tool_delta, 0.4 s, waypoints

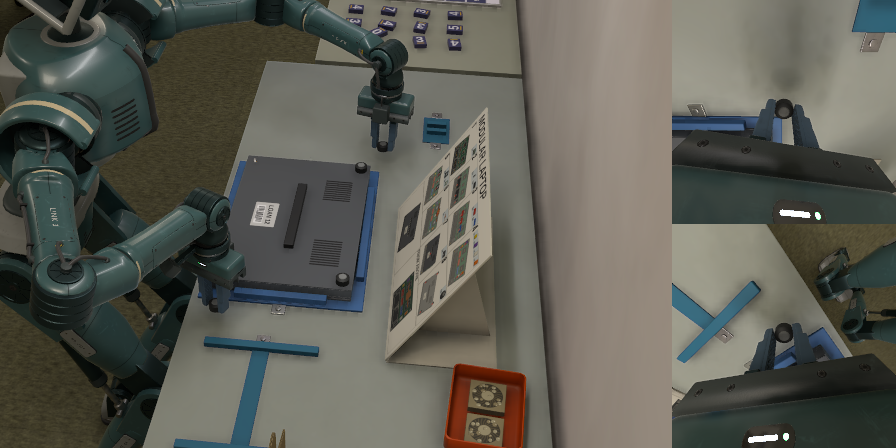R -192 1185 1202, 0 100 0, -85 0 53, 24. L 123 1173 1678, 0 100 0, 95 0 -32, 24. Base. Camera 1220, 1 64 77, 100 -2 0

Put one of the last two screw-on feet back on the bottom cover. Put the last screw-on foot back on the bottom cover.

R487506465500500406497 L463443466500500408497 B500500500
